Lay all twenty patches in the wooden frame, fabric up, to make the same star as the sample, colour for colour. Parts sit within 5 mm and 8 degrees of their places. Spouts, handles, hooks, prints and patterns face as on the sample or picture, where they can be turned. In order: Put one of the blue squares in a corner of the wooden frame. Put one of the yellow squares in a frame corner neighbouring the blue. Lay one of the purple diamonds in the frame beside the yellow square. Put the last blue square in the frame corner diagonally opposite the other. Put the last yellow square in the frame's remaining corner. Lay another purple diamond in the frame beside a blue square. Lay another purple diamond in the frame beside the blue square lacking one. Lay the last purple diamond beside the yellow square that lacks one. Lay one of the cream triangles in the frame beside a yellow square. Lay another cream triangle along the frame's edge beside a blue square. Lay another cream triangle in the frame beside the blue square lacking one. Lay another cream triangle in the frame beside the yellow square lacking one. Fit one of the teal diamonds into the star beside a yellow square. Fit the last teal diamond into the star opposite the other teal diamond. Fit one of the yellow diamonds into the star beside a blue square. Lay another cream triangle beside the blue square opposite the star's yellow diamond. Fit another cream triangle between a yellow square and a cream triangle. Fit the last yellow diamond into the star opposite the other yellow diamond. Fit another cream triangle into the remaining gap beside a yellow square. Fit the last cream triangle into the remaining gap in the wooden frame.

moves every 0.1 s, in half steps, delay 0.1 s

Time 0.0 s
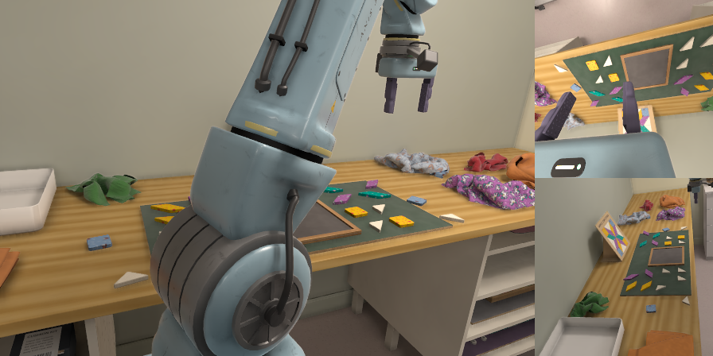C519 R560523424500600499408500462072e527455352

hold
B500497500
B500489500
B500479500
B500468500
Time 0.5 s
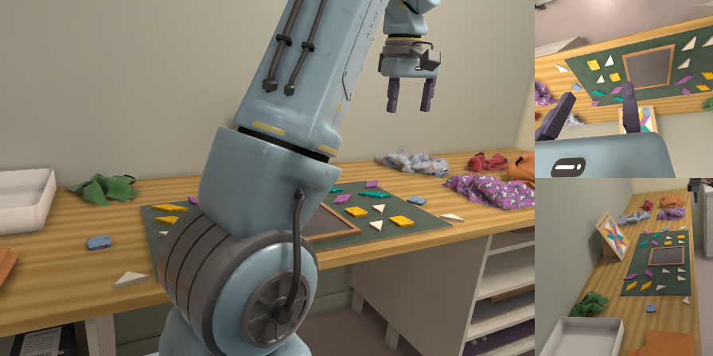C519 R562523425500600500408500461072e529455352

B500459500
B500452500
B500446500
B499440499
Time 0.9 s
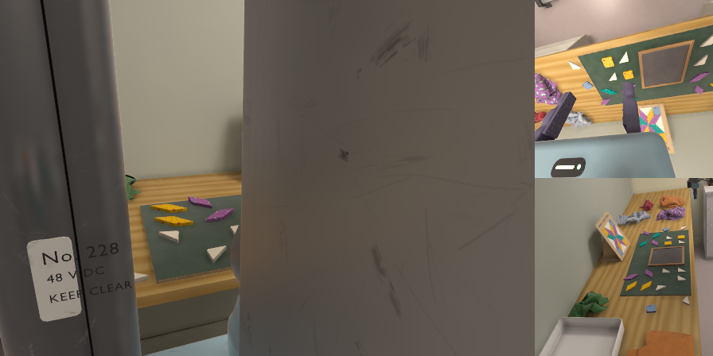C519 R580523432500600500408500462072e545455359

B499438499
B501437500
B500438500
B499439500
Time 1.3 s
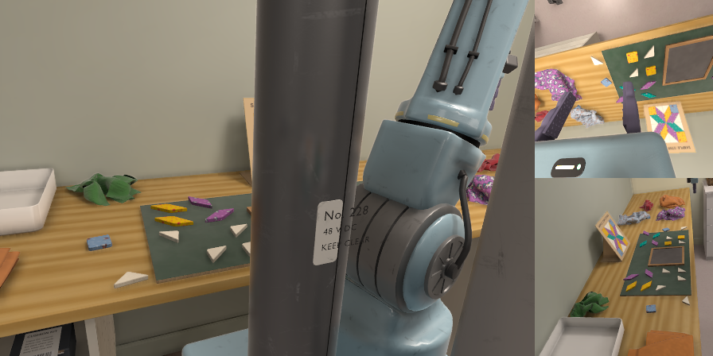C519 R606523443500600499408500462072e570455370

B500442500
B500448500
B500455500
B500464499
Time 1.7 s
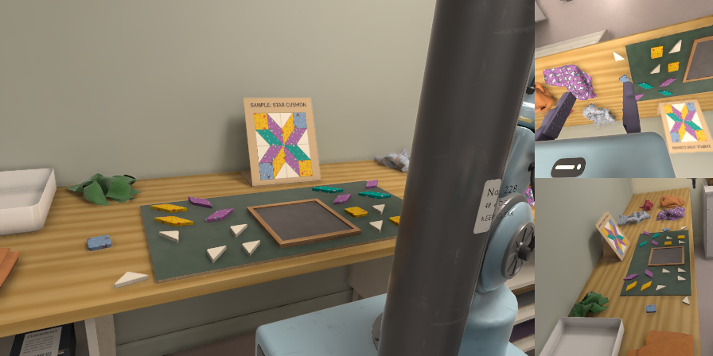C519 R629523452500600499408500462072e594455379

B500473499
B500483500
hold
hold
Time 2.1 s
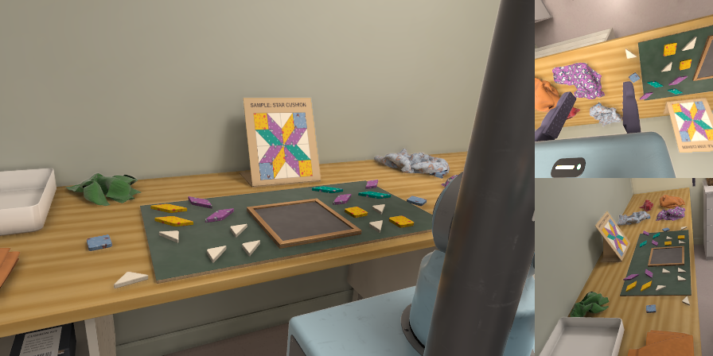C519 R639523457500600499408499462072e606455384

hold
hold
hold
hold
R498504504500498500480
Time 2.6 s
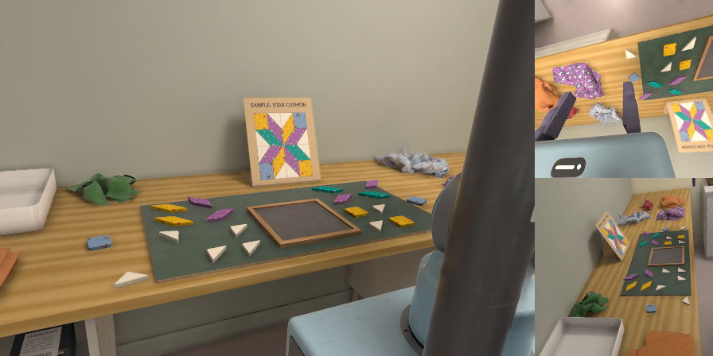C519 R638523456500600499408500462072e605455384

R494508509
R485524524500494500500
R476540538500488500500
R469562551500484500500
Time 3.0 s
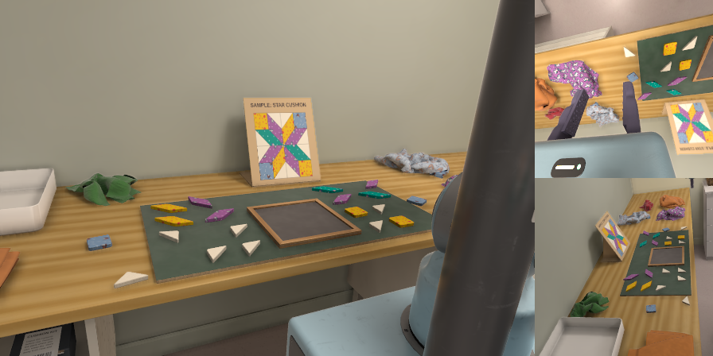C519 R636527460500600499409500458052e606456386

R465578559500482500500
R461592565500480500500
R461596565502480499500
R460598563502480499500
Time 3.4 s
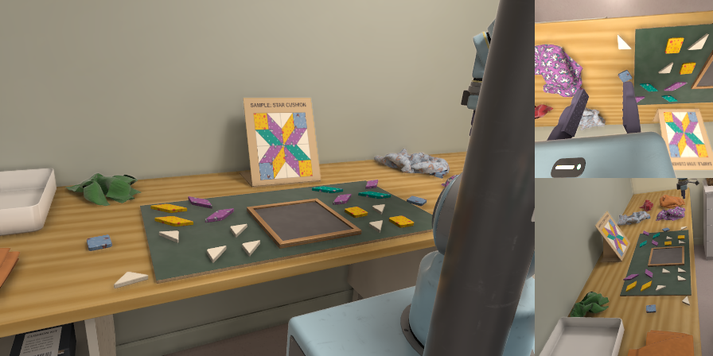C519 R628545473500600499416500446052e610463398

R462596562500480500500
R461598565500480500500e517566572
R463596564501482502500
R463594561501482502500
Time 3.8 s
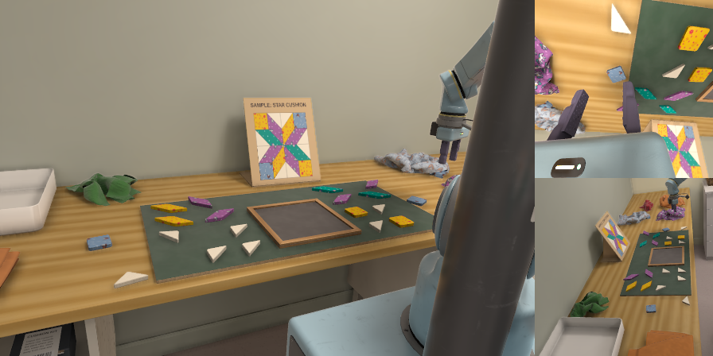C519 R619566487500600499425499433052e614475414

R464594558502482499500
R474582545502486499500
R483570531500490500500
R492552516
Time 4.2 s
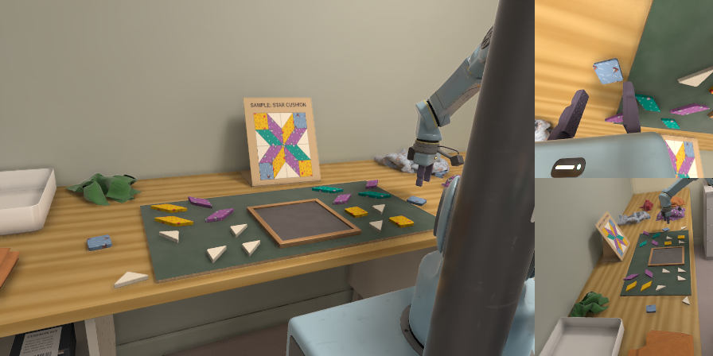C519 R613586498500600499434499425052e613491429

R495538506
R501522502
R502512499
R502504499
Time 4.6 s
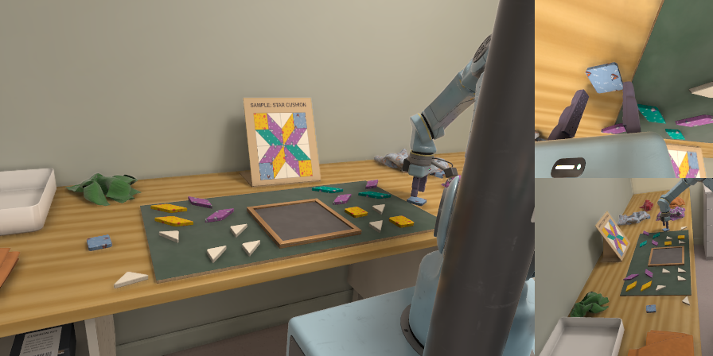C519 R612593500500600499435499424052e613497433

hold
hold
R501508502
R502518503
R502522503
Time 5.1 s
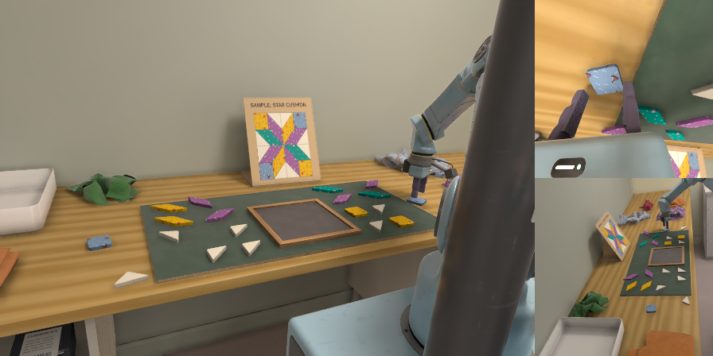C519 R612594500500600499435499424052e613498433

R501520502
R501516502
R501510502500500500492
R500502500
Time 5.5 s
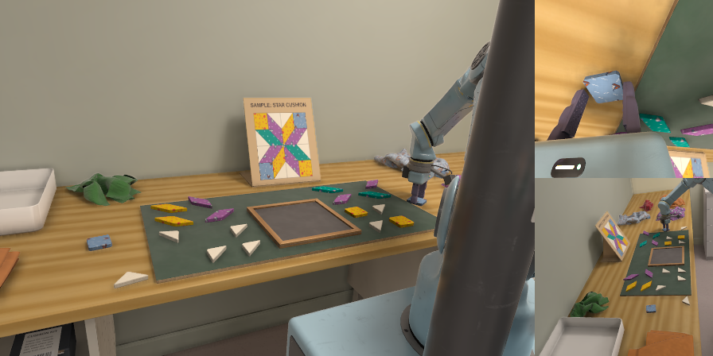C519 R612599501500600499435499424052e614501435

hold
hold
R500498500
R500490500
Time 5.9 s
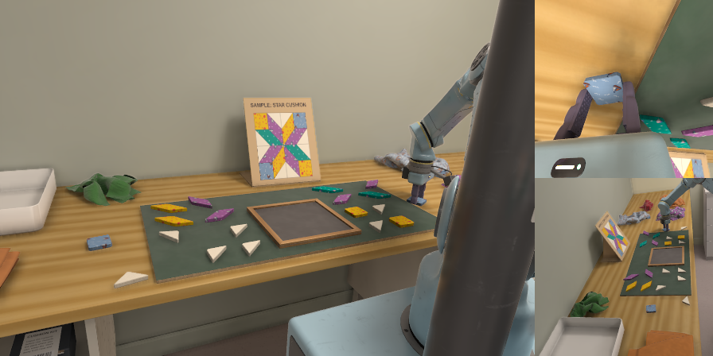C519 R612599501500600499435499424046e614501435

R500478500
R497464500500502500500
R490456497500506500500
R471458495500520500500
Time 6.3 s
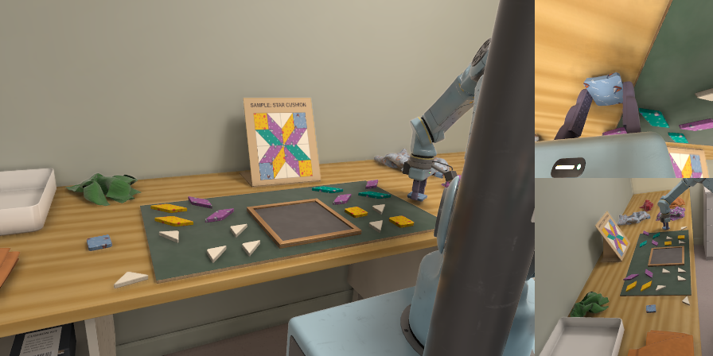C519 R612594501500600499434499425045e613498433

R447466493500538500500
R423480491500554500500e452466499
R406494486500568500500e442470504
R398500485500574500500
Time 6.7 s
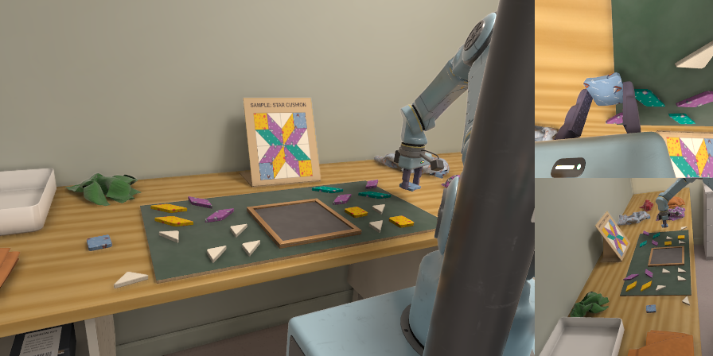C519 R601587499500600500417500445045e606490432

R399500484500574500500
R397500483500578500500
R398500485498576501500
R395500484498576501500
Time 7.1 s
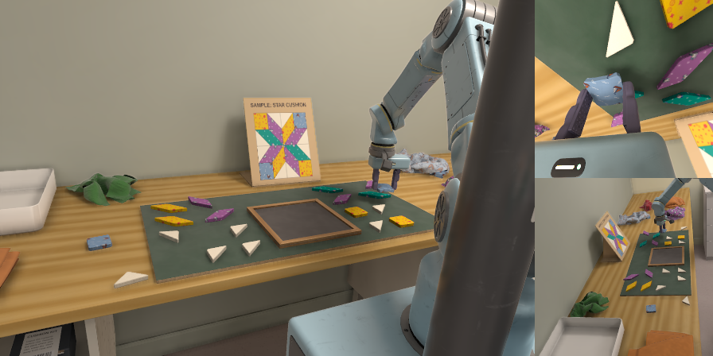C519 R579587495500600500400500499045e589484433

R395500484500576500500
R399500484500576500500
R399500484500574500500
R399504484498572501500
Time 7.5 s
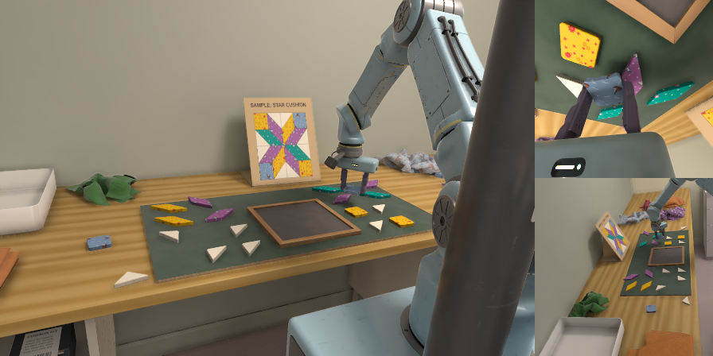C519 R556587492500600500416500554045e570482433

R405508484498570501500e428506495
R429514489500556500500
R450516493500538500500
R472516496500520500500
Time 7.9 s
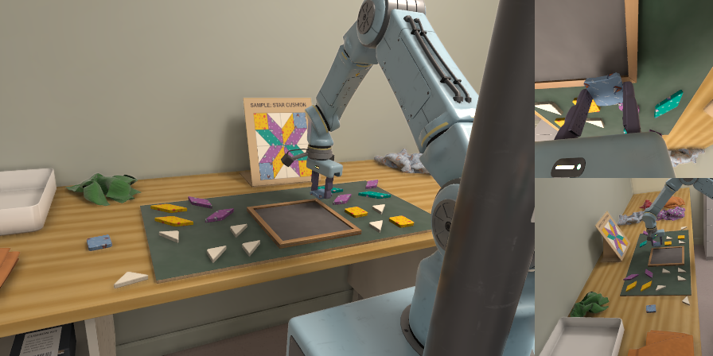C519 R536589489500600500453500588045e553482431

R490516500
R497512500
R500506500
hold
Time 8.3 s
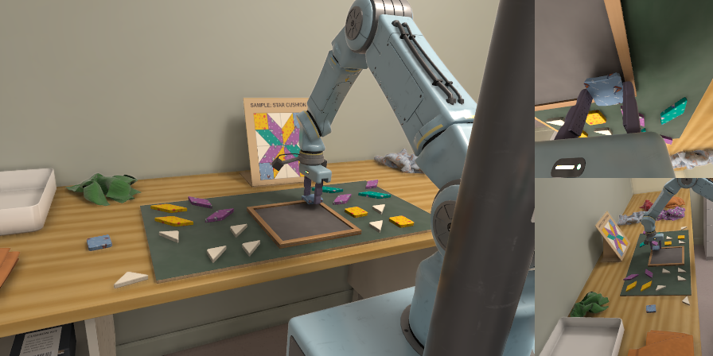C519 R533592488500600500461500592045e550485432

hold
R501504502500502500500
R501506502
R501512502
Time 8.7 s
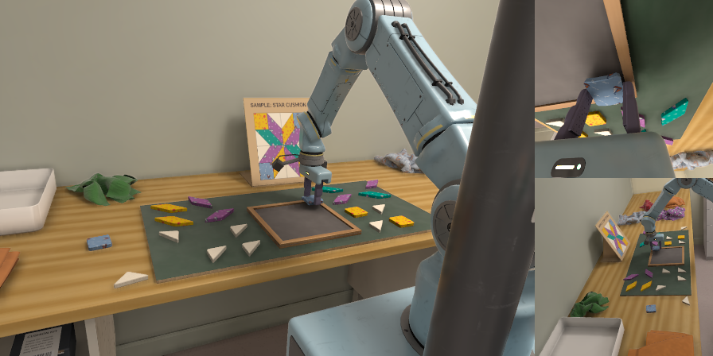C519 R533593488500600500462500592045e550485432

R501516502
R501512502
R500504500500500500504
hold
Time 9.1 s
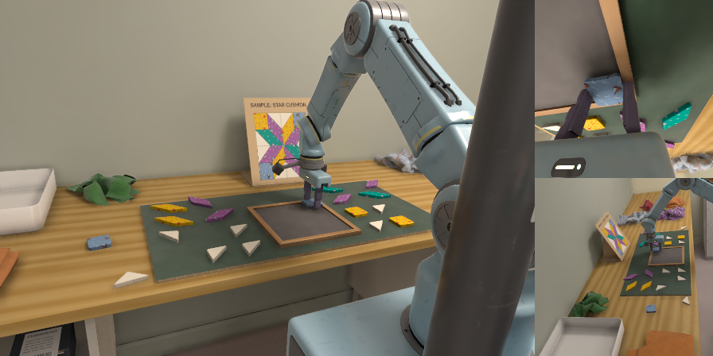C519 R533595489500600500462500592045e549486433

hold
R500494500
R500486500500500500503
R504478499
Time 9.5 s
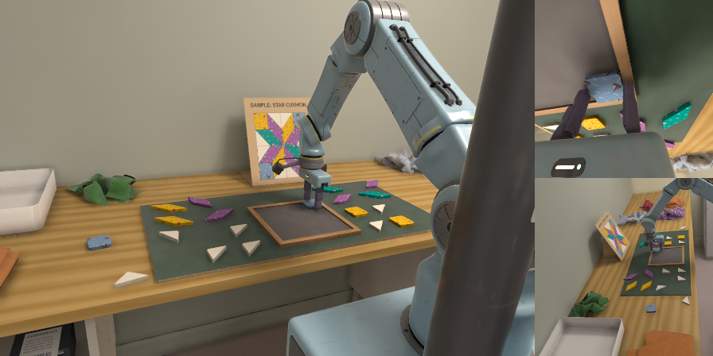C519 R533594489500600500462500592051e549486433

R513472497
R537474492500496500500
R563480487500494500500
R591490481500494500500
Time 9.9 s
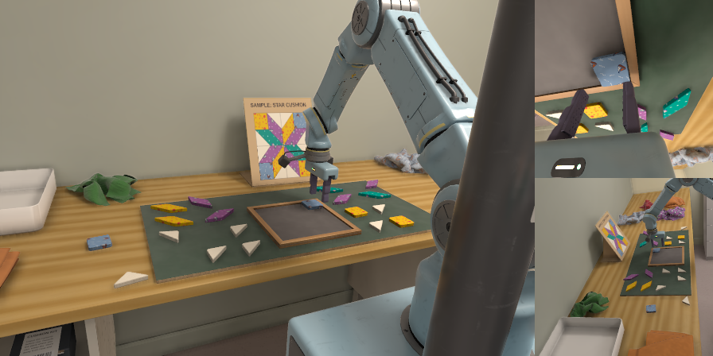C519 R539589487500600500460500592052e552482431

R599502478500494500500
R587512479498494501500
R565516486500494500500
R537516492
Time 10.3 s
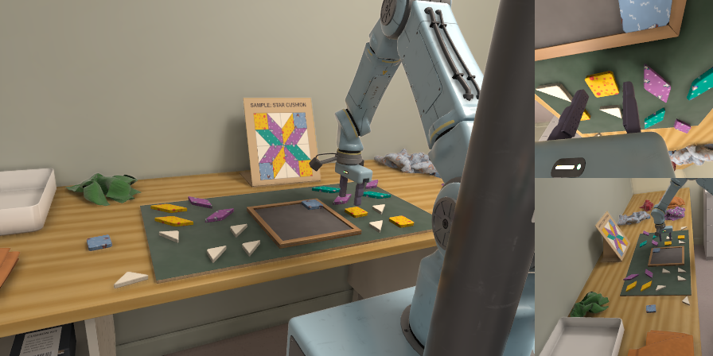C519 R558590483499600500456500590052e564478429

R513514497
R503512498
R500508500
hold
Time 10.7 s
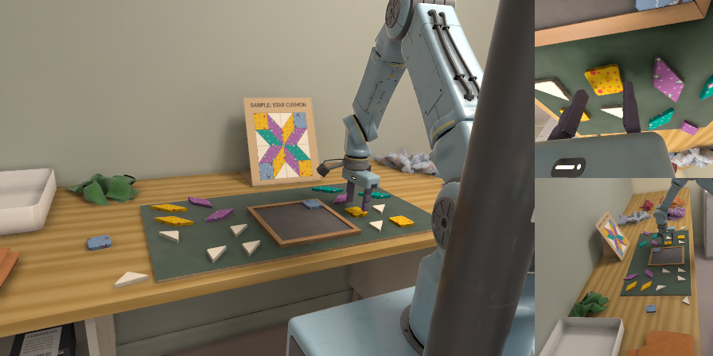C519 R561593482500600500455500589052e567479430

hold
hold
R500506497
R501512494
R499516496
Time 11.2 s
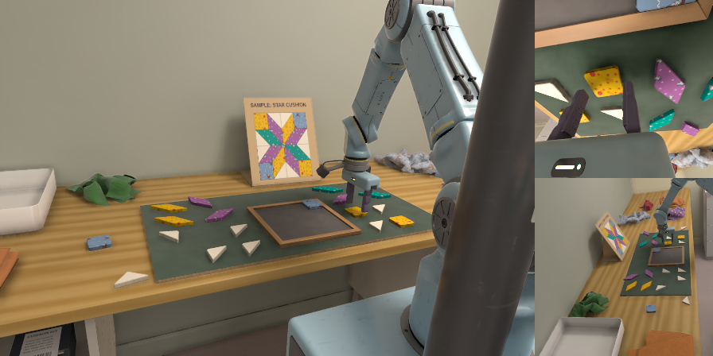C519 R561594482500600500455500589052e567479430

R499518498
R500512500
R500506500500500500492
hold
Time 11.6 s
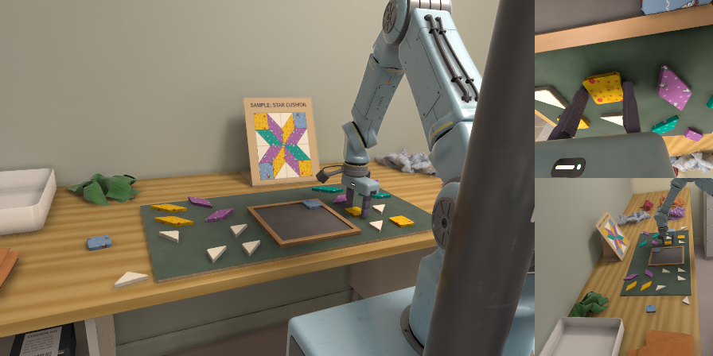C519 R561597481500600500455500589052e567481432

R500500500
hold
R500498500
R500492500
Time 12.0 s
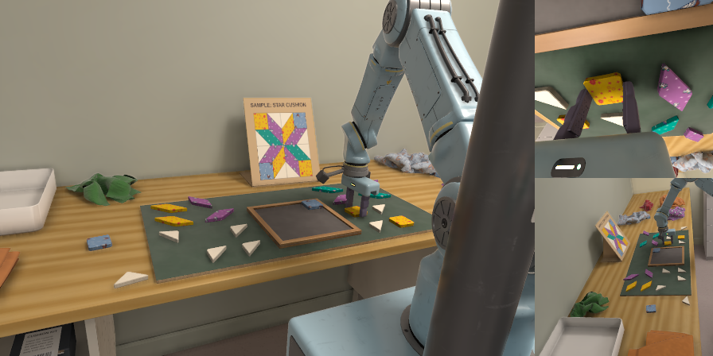C519 R561597481500600500455500589045e566481432

R500482500e510490493
R497470500500498500500
R490464497500492500500
R467466493500478500500
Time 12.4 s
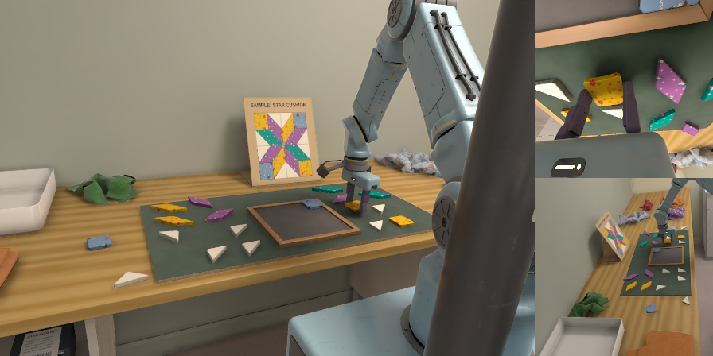C519 R561592481500600500454500589045e568479430

R442472486500462500500
R414484480499444498500
R397494478500430500500
R385500475500424500500
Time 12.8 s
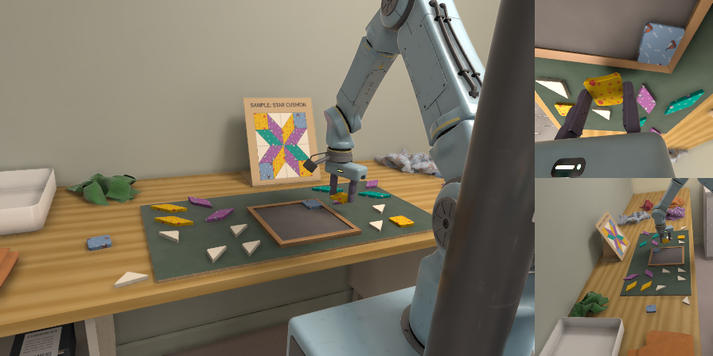C519 R546587478500600500427500568045e563475426

R385502475500424500500
R382502474500422500500
R386500476500424500500
R388502475500424500500e462522509
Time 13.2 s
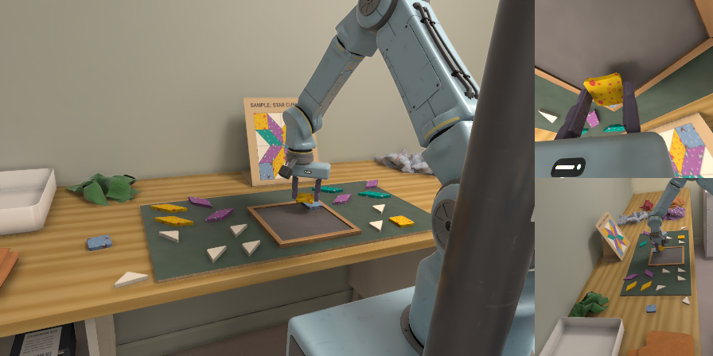C519 R520587472500600500401500515045e553477426

R393508476500428500500
R417512480500444500500
R441516485500462500500
R471516495500480503500
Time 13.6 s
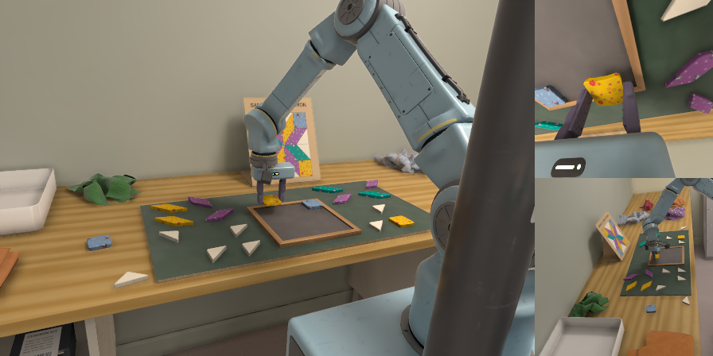C519 R500589468501600500406501467045e544482428

R489516498
R498512501500498500500
R500506500
hold
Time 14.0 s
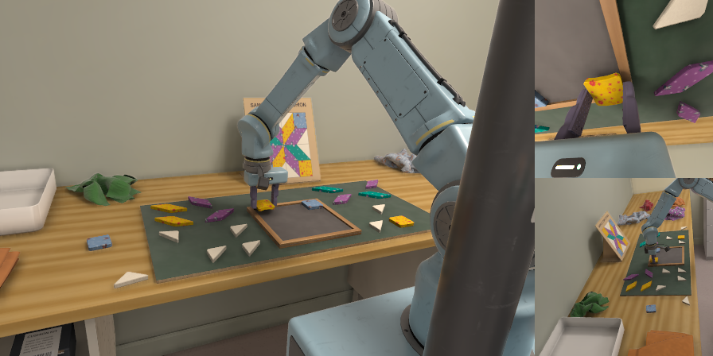C519 R497592467500600499408500461045e542485430

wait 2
R501502502
R502502503
R502502506
R501504504
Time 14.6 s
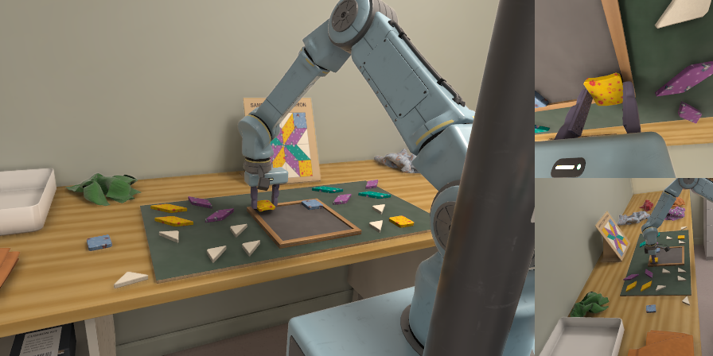C519 R497592468500600499408500461045e542485430

R501512502
R500518500
R500514500
R500506500500502500504
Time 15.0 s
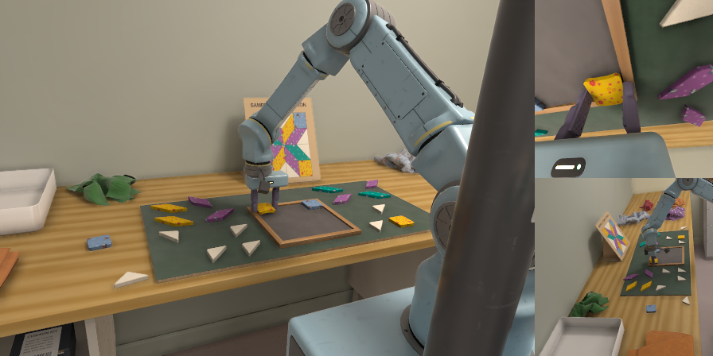C519 R498595468500600499408500461045e542487431

hold
hold
R500494500
R499486498500498500490
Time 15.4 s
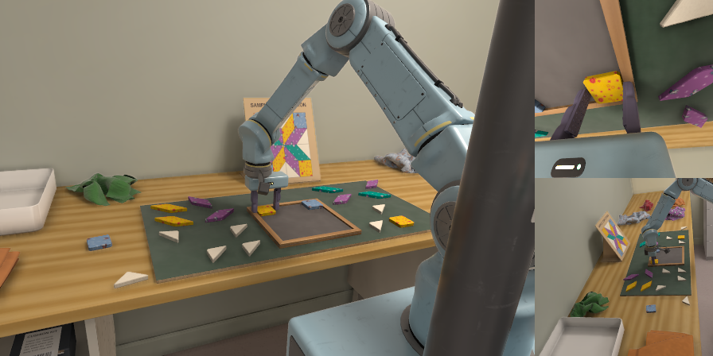C519 R498595468500600499408500462049e541487431

R496478501
R488472504500494500500
R464472509500480500500
R439478516500464500500
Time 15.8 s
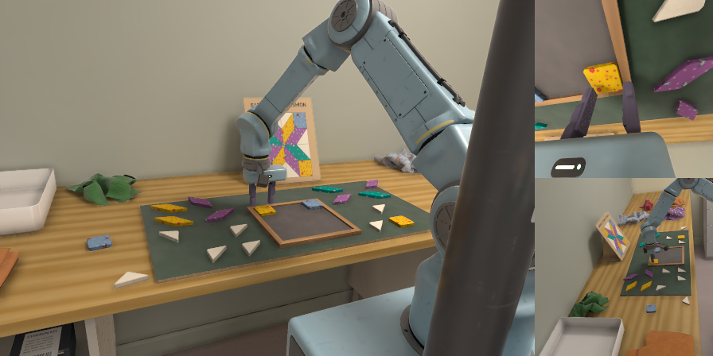C519 R496590469500600499409500458039e542485430

R409490526500448500500
R391498532500438500500
R386504532500436500500
R392506530500438500500
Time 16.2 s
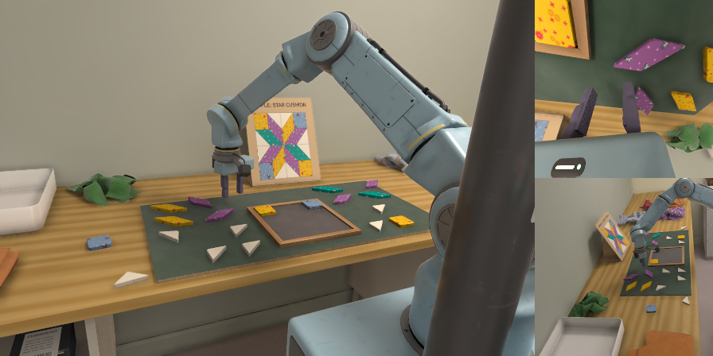C519 R475588475500600499434500425039e533494432

R413512524501450502500
R436518519501462502500
R466518511501478502500
R486516505
